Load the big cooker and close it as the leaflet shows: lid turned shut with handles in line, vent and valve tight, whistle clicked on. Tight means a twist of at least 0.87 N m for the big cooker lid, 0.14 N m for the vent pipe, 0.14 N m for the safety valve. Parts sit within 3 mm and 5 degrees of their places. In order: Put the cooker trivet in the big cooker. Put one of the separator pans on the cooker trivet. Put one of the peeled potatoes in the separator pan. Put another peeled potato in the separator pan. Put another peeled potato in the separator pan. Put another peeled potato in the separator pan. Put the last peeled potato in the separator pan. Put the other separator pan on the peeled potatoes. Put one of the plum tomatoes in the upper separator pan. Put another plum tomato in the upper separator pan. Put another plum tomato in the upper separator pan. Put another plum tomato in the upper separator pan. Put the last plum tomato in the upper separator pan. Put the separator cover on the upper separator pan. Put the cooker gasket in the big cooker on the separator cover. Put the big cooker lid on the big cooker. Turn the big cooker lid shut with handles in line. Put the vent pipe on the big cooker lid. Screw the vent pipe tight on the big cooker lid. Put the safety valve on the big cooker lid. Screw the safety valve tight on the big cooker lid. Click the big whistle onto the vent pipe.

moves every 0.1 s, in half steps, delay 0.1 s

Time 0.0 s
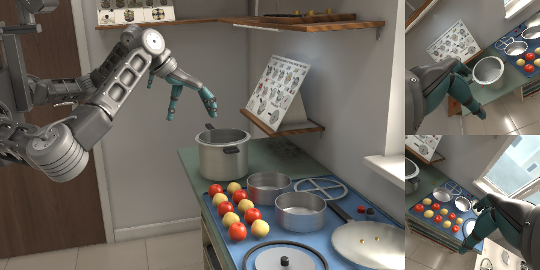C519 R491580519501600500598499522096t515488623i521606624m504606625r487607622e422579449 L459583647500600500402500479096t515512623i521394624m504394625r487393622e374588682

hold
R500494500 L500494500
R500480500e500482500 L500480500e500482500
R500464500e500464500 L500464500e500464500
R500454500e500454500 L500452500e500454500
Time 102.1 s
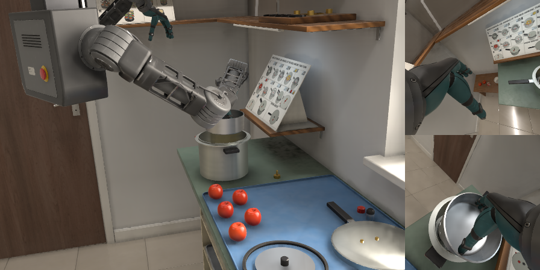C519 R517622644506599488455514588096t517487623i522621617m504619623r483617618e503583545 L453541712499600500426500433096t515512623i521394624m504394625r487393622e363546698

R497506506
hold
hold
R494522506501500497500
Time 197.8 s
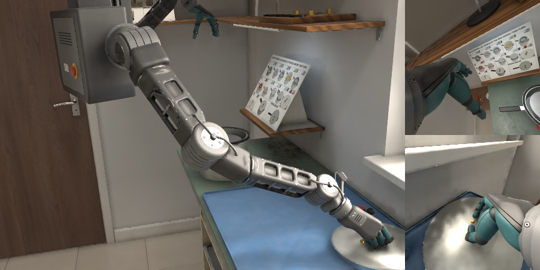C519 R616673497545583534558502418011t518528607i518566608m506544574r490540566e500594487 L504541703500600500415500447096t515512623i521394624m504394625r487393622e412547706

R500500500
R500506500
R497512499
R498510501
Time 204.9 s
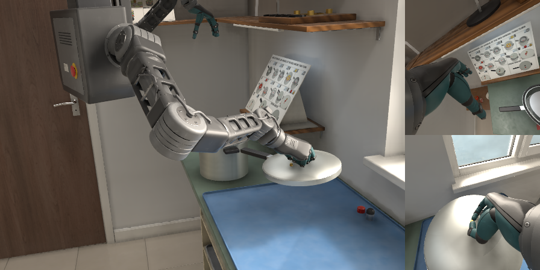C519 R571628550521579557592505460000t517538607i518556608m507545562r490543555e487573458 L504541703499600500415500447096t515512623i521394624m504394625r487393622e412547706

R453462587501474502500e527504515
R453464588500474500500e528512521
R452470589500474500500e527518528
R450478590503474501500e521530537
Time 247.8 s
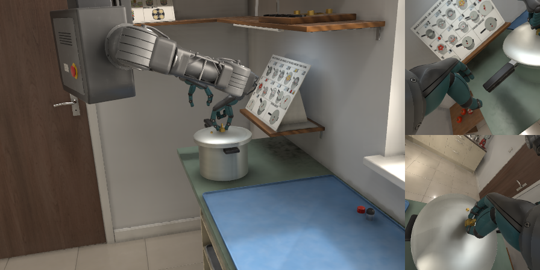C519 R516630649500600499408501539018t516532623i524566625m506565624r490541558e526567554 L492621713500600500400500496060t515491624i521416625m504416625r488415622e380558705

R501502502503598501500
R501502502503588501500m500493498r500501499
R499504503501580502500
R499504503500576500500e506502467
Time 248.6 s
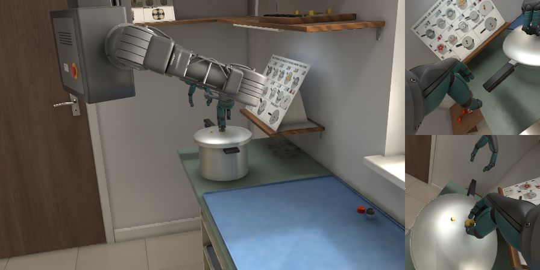C519 R516629649499600499508501600018t516531623i523565624m506563624r490543556e530569536 L492621713500600500400500496060t515491624i521416625m504416625r488415622e380558705

R502504503501594497500
R502504503499602498500
R504504502499606498500e458540563
R504504502499608498500
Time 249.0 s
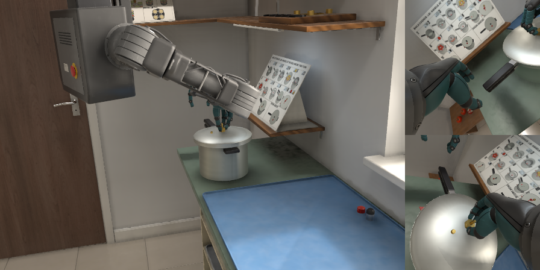C519 R515629649499600500570501571018t512530623i523563624m506563624r490543556e523579544 L492621713500600500400500496060t515491624i521416625m504416625r488415622e380558705

R505504502498608497500t504518495
R504504502498606497500t505518495i500496500e437524584
R503504501498574497500
R503504501499532498500t507519495m500495499
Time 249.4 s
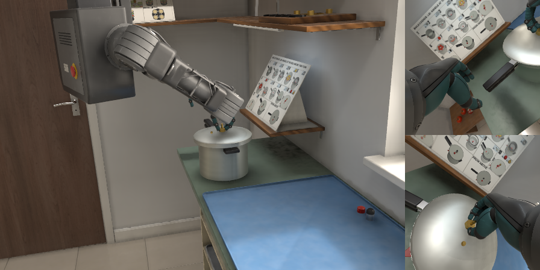C519 R515629649499600500600501503018t511530623i524563624m506563624r490543556e512584559 L492621713500600500400500496060t515491624i521416625m504416625r488415622e380558705

hold
Rt507513497i499499500m500497500
Rt506510498m500498500
R504504500t502504499i500499500m500499500
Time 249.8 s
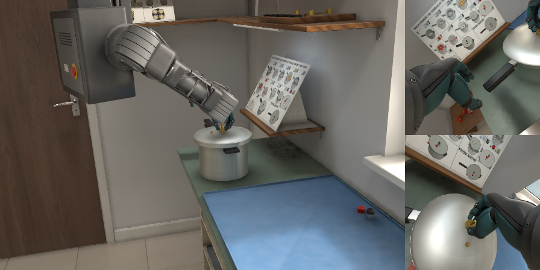C519 R515629649500600500600500497018t512530624i524563625m506563625r490543556e511584560 L492621713500600500400500496060t515491624i521416625m504416625r488415622e380558705

Rt499500500i501500500m500501500
Rt499498500i500502500m500503500
Rt500497500i500505500m500505500
Rt502493500i500509500m500508500r500499504
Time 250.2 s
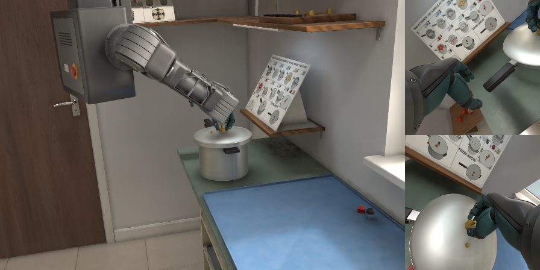C519 R516629649500600500600500497023t511527624i524564625m506565625r490543556e511584560 L492621713500600500400500496060t515491624i521416625m504416625r488415622e380558705

Rt504492500r500498506
Rt504494500r500498507
Rt502498500i500502500r500499505
Rt501501500m500501500r500499503
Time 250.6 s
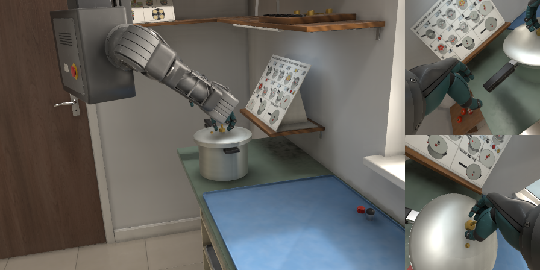C519 R516630649500600500600500496038t515519624i524572625m506572625r490541563e511584560 L492621713500600500400500496060t515491624i521416625m504416625r488415622e380558705

R500498500500496500500r500500502
R500500500500464500500
R501500502500424500500r500500501e547484441
R503500498500400500500
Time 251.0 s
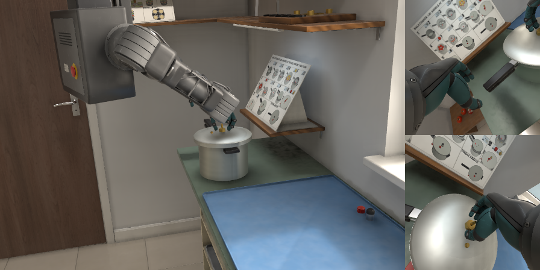C519 R516630649500600500599500515038t515520624i524573625m506573625r490540566e516583554 L492620713500600500400500496060t515491624i521416625m504416625r488415622e380558705

R501500497501394502500e558468419
R499500498502394503500
R500500500502394503500
R500498500503400501500e537454456
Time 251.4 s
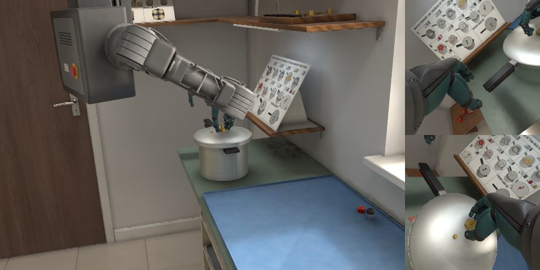C519 R516630649500600499560501580038t515520624i524573625m506573625r490540566e526576539 L492621713500600500400500496060t515491624i521416625m504416625r488415622e380558705

R500498500503408501500e537440477
R503498501502416503500
R504498500502422503500
R503498501501428502500
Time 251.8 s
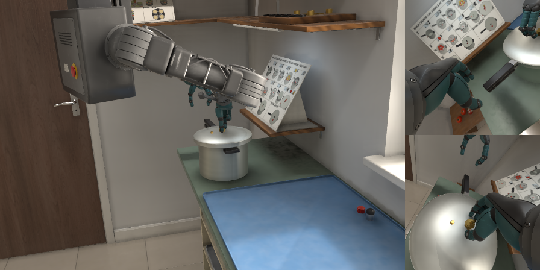C519 R516630649500600499497501600038t515520624i524573625m506573625r490540566e532565537 L492621713500600500400500496060t515491624i521416625m504416625r488415622e380558705

R501498502501428502500
R499498503501426502500
R501498502503426501500
R500500500501418502500
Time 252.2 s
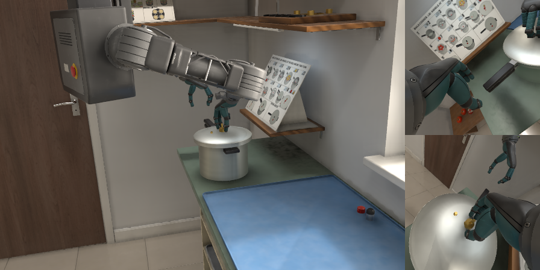C519 R516629649500600500446500584038t515520624i524573625m506573625r490540566e531565543 L492621713500600500400500496060t515491624i521416625m504416625r488415622e380558705

R500502500500404500500
R499500503502396499500e461488602
R499498503502394499500
R501498502500394500500
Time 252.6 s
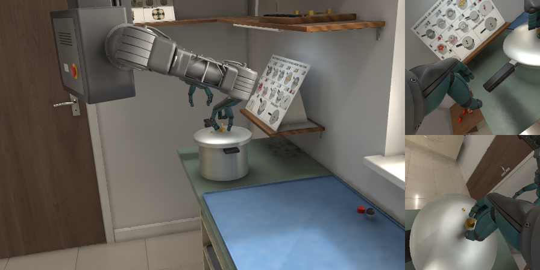C519 R516630649500600501404500529038t515520624i524573625m506573625r490540566e523564563 L492620713500600500400500496060t515491624i521416625m504416625r488415622e380558705

R500500500500396500500e420464626
R500498500499416498500
R503496501498456497500
hold
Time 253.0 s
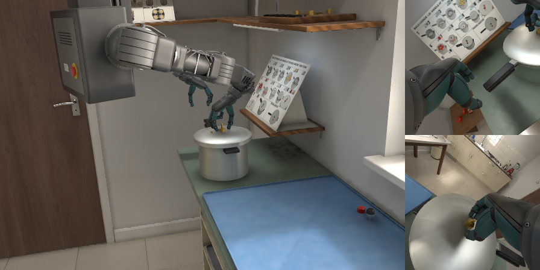C519 R516629649498600501407499464038t515520624i524573625m506573625r490540566e508559582 L492621713500600500400500496060t515491624i521416625m504416625r488415622e380558705

hold
hold
hold
R500502500t500504500i500496500m500496500
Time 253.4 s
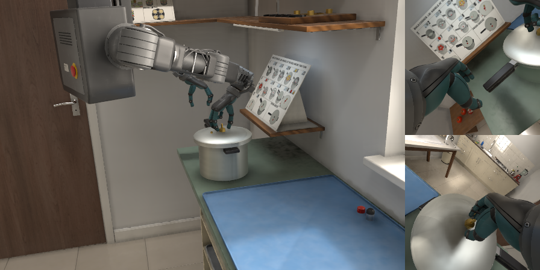C519 R516629649500600500407500462038t515520624i524573625m506573625r490540566e508558583 L492621713500600500400500496060t515491624i521416625m504416625r488415622e380558705

R501504502t500511500i500489500m500489500
Rt500508500i500492500m500492500
Rt500504499i499498499m500499499
Rt501507497i499497498m500499498r500500497
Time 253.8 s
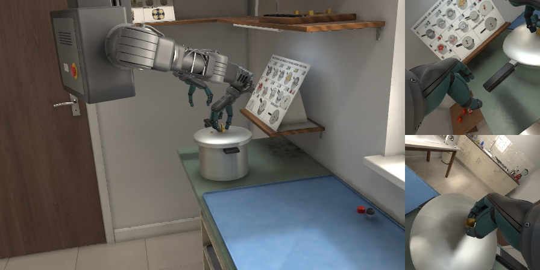C519 R516630649499600500407499462022t515529624i524567626m506566625r490540566e507558584 L492621713500600500400500496060t515491624i521416625m504416625r488415622e380558705

Rt501514496i498493498m500496498
R502500499t501514496i499492498m500494498r500500497
R502500499500506500500t501513496i499490498m500493498r500500497
R500502500500540500500t502513496i499489497m500492498
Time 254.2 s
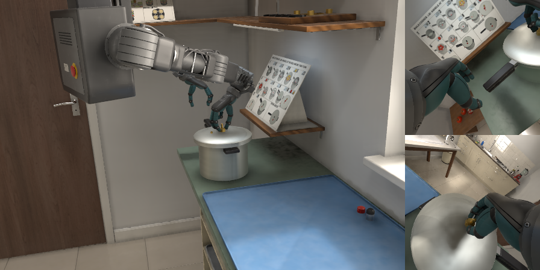C519 R516630649500600500407500464018t515533623i524567625m506566624r490540562e508559583 L492621713500600500400500496060t515491624i521416625m504416625r488415622e380558705

R500502500500576500500t501507498i499492498m500495499r500500497
R502502499500598500500t501509498i498492498m500495499r500501497e586524385
R502502499500606500500t501512497i498491498m500494498
R500502500500608500500t501514496i498490498r500501498
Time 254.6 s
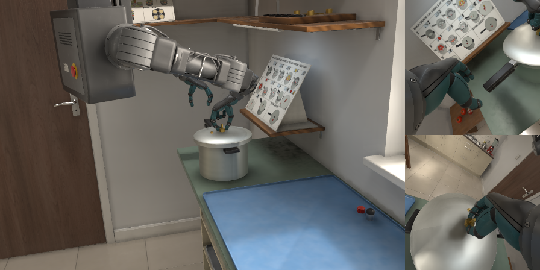C519 R516630649501600499404501528018t516532623i524567625m506564624r490541558e524563561 L492621713500600500400500496060t515491624i521416625m504416625r488415622e380558705

R500502500500606500500r500501498e546504394
R500502500503596501500i498490497
R499502503503582501500r500501499
R499504503501574502500
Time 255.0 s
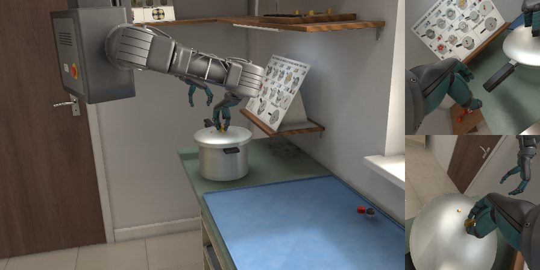C519 R516630649500600499445501583018t516532623i524565625m506563624r490542557e532562543 L492621713500600500400500496060t515491624i521416625m504416625r488415622e380558705

R501504502500570500500e510490469
R501504502500568500500t502516495i498492498r500501499
R499504503500566500500
R499504503502570499500
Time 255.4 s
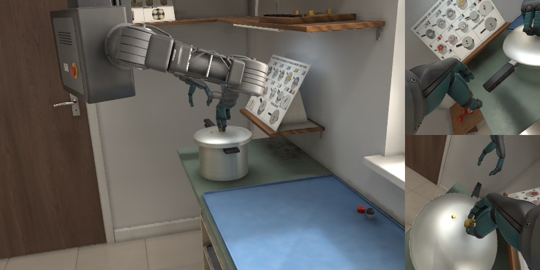C519 R516630649499600499492501600018t516531624i524565625m506563624r490543556e533561538 L492621713500600500400500496060t515491624i521416625m504416625r488415622e380558705

R499504503501578497500
R500504504499584498500
R500504504499592498500
R502504503501602497500i499493498m500497499e467546546
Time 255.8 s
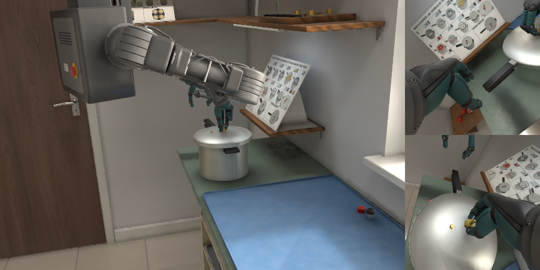C519 R516630649499600499550501586018t515530624i523564625m506562623r490543555e530569540 L492621713500600500400500496060t515491624i521416625m504416625r488415622e380558705

R502504503501608497500
R503504505499608498500e451538576
R505504504499608498500
R504504502498600497500
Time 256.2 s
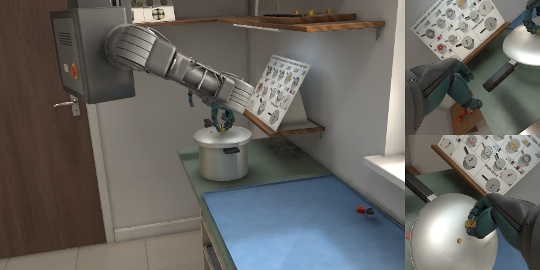C519 R516630649498600501597501525018t513529624i523563624m506563623r490543555e520577555 L492621713500600500400500496060t515491624i521416625m504416625r488415622e380558705

R504504502498564497500i499496499
R504502502499526498500t506518494
R504502500499506498500
Rt507519494
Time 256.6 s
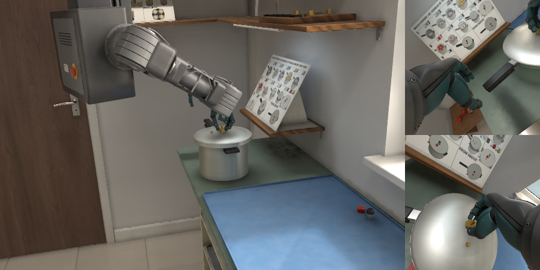C519 R515630649499600500600501497018t512530623i523563625m506563624r490543555e514579561 L492621713500600500400500496060t515491624i521416625m504416625r488415622e380558705

Rt505514496i499496499m500497499
Rt501505499i500498500m500499500
Rt499499500i500501500m500501500
R505502502t500497500i500503500m500504500
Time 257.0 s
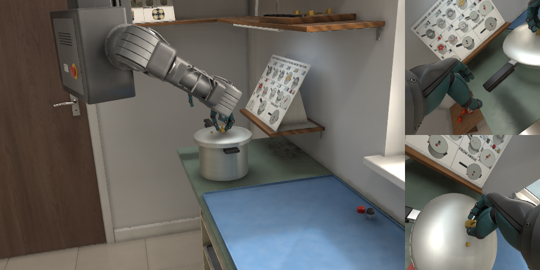C519 R516630649500600500600500497020t512528624i524564625m506563624r490543555e514579561 L492621713500600500400500496060t515491624i521416625m504416625r488415622e380558705

Rt501496500i500506500m500506500
Rt502493500i500507500m500507501r500498504
Rt503493500i500506500m500506501r500497506
Rt503495500r500498507
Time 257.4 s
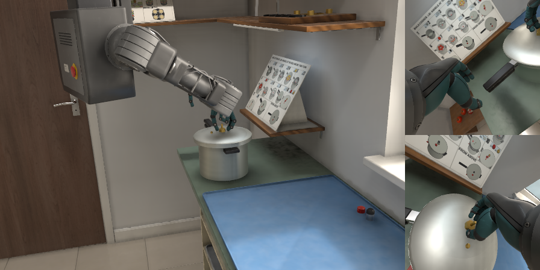C519 R516630649500600500600500496035t513521624i523571625m506571625r490541559e514579561 L492621713500600500400500496060t515491624i521416625m504416625r488415622e380558705

R498500501500492500500t502499501r500499506e509492495
R500500500500456500500m501501501r500500504e530484467
R502500499501418502500r500500503
R501500497501398502500t500501500e559470421
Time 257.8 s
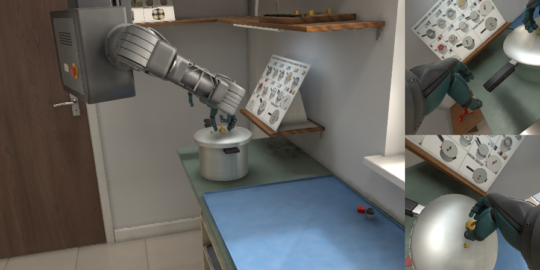C519 R516630649500600500596500527038t515520625i523573625m506573625r490540565e520577555 L492620713500600500400500496060t515491624i521416625m504416625r488415622e380558705

R499500498501392502500
R500498500501392502500
R500498500501396502500e538456442
R500498500504404502500
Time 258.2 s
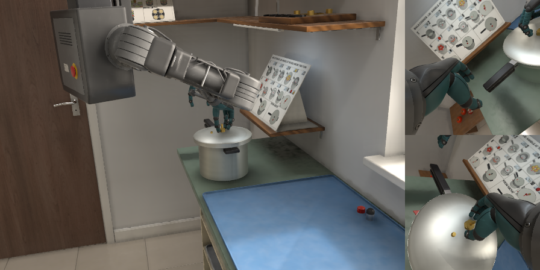C519 R516630649500600499549501587038t515520625i523573625m507573626r490540566e530569541 L492620713500600500400500496060t515491624i521416625m504416625r488415622e380558705

R500498500504412502500e529442482
R500500500502420503500
R504496502501428502500
R503498501501434502500
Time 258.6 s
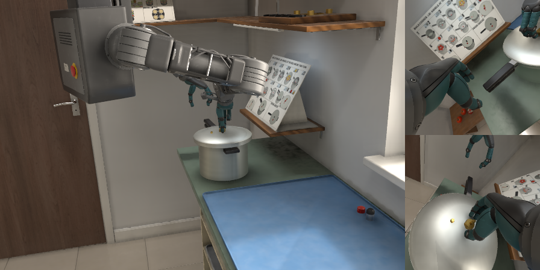C519 R516630649500600499490501600038t515520625i523573625m507573626r490540566e534559539 L492621713500600500400500496060t515491624i521416625m504416625r488415622e380558705

R501498502501436502500
R501500502501434502500
R499498503503430501500
R498500501503424501500e476534539
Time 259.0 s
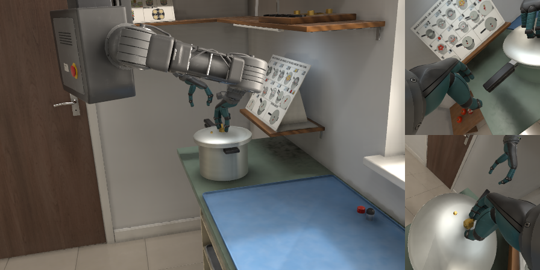C519 R516630649500600500444500583038t515520625i523573625m507573626r490540566e532561544 L492621713500600500400500496060t515491624i521416625m504416625r488415622e380558705

R500500500500412500500
R500500500500400500500
R499498503502394499500
R501500502502394499500
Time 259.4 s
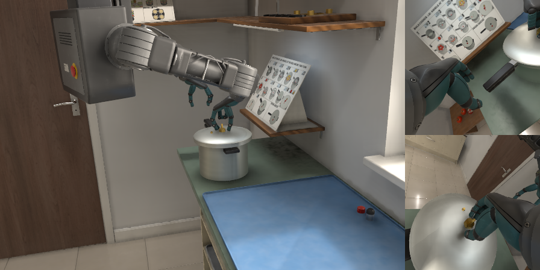C519 R516630649500600501404499527038t515520625i523573625m507573626r490540566e524564561 L492621713500600500400500496060t515491624i521416625m504416625r488415622e380558705

R500500500500398500500
R500500500499406498500
R501498502498438497500
R503498501498476497500
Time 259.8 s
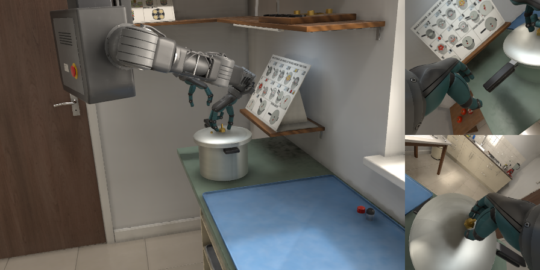C519 R516630649498600501406499467038t515520625i523573625m507573626r490540566e511560579 L492621713500600500400500496060t515491624i521416625m504416625r488415622e380558705

hold
hold
hold
R500500500
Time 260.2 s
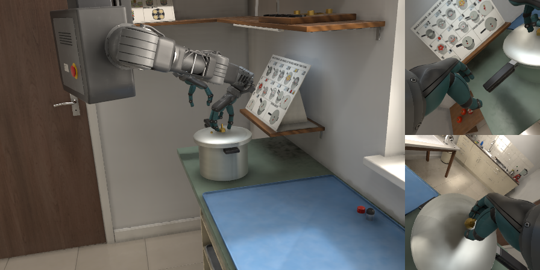C519 R516630649499600500407499463038t515520625i523573625m507573626r490540566e507559583 L492621713500600500400500496060t515491624i521416625m504416625r488415622e380558705

Rt500511500i500491501m500489500
R500502500i500489501
R500504500t500502499i500499500m500498499
Rt500505498i499499498m499498498r500500499
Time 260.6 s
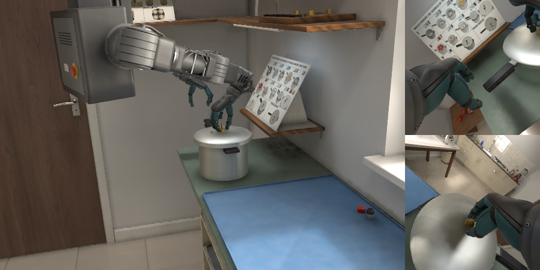C519 R516630649499600500407499463023t515528625i524567626m507566626r490540566e507559583 L492621713500600500400500496060t515491624i521416625m504416625r488415622e380558705

R503502501t501511496i499495497m499495497r500500497
Rt501517495i499491498m499491497
Ri499492498r500500497
Rt501512496i499492498r500500497
